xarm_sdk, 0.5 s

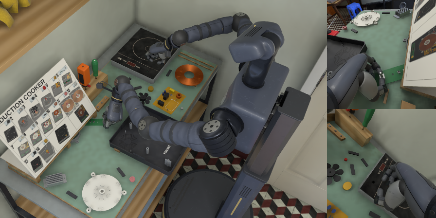R 550 -232 961, 0 0 -100, 99 13 0, 11, tips 17 28 107, 17 66 108, 6 44 74, -10 40 66, -21 39 60. L 613 138 836, 40 17 -90, 60 -79 12, 3, tips 17 -33 107, 18 -58 108, 6 -45 63, -10 -43 56, -22 -42 51. Base. Camera -16 934 2253, 24 -57 -79, -87 -48 8
right.set_servo_cartesian([549.9, -232.3, 961.5, -179.9, -0.2, 97.3])
right.set_gripper_position(101)
right.move_thumb(17.4, 28.4, 106.8)
right.move_index(17.3, 66.1, 107.8)
right.move_middle(6.1, 43.5, 73.9)
right.move_ring(-10.1, 40.1, 65.7)
right.move_little(-21.1, 39.1, 59.5)
left.set_servo_cartesian([613.4, 138.2, 835.6, 172.5, -24.6, 40.2])
left.set_gripper_position(30)
left.move_thumb(17.4, -33.2, 106.9)
left.move_index(18.3, -57.6, 108.2)
left.move_middle(6.3, -45.4, 62.7)
left.move_ring(-10.3, -42.9, 55.8)
left.move_little(-22.0, -41.9, 51.1)
base.move(0.0, 0.0, 0.0)

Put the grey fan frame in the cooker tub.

right.move_index(17.4, 66.6, 107.8)
right.move_middle(6.5, 43.7, 74.5)
right.move_ring(-10.0, 40.1, 65.3)
right.move_little(-21.6, 38.8, 59.6)
left.set_servo_cartesian([610.3, 136.0, 835.3, 172.5, -24.4, 41.1])
left.set_gripper_position(0)
left.move_thumb(20.3, -48.3, 98.7)
left.move_index(21.3, -43.4, 98.6)
left.move_middle(6.3, -45.5, 62.6)
left.move_ring(-10.6, -42.2, 56.0)
left.move_little(-21.6, -41.9, 51.3)
base.move(0.1, 0.0, 0.0)
